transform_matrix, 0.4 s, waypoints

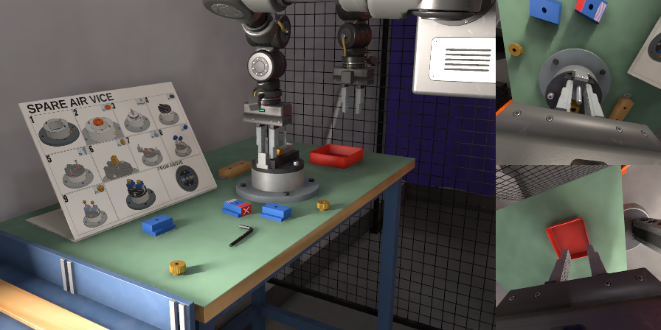R 438 -342 161, 0 0 -100, -99 12 0, 32. L 501 45 109, 0 0 -100, 100 -5 0, 21. Base. Camera -113 1111 427, 51 -81 -27, -85 -53 -2
right matrix: -0.118 -0.993 0.000 0.438 -0.993 0.118 -0.002 -0.342 0.002 0.000 -1.000 0.161; gripper: 0.032
left matrix: 0.049 0.999 0.003 0.501 0.999 -0.049 0.000 0.045 0.000 0.003 -1.000 0.109; gripper: 0.021
base: 0.000 0.000 0.000

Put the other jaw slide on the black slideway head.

right matrix: -0.118 -0.993 -0.002 0.437 -0.993 0.118 -0.003 -0.342 0.003 0.002 -1.000 0.161
left matrix: 0.049 0.999 0.004 0.501 0.999 -0.049 -0.001 0.034 -0.001 0.004 -1.000 0.110; gripper: 0.000
